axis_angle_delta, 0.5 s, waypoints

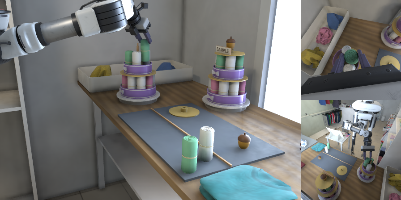R 904 93 294, 64 19 -75, 29 -96 1, 40. Base. Camera 33 -964 449, 62 72 -31, 76 -65 0

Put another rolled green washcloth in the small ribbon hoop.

position: 0.0 0.0 -5.0; gripper: 3.0
